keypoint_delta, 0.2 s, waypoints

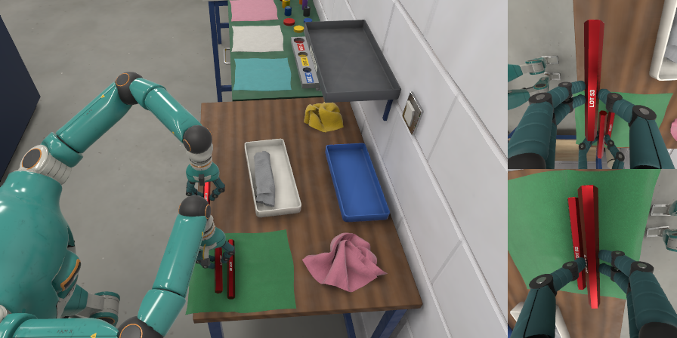R -109 988 563, 15 99 0, -99 15 -7, 16, tips 0 -17 145, 12 16 147, -12 16 147. L -149 928 740, 0 100 0, 100 0 3, 17, tips 0 17 144, 12 -18 146, -12 -17 146. Base. Camera 1045, -1 74 68, 100 1 0

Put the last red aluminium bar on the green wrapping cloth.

R501515506487502500515497502t500517493i500487495m500486495 L502499500487500500516500501t500487495i500509497m500511497 B500500500
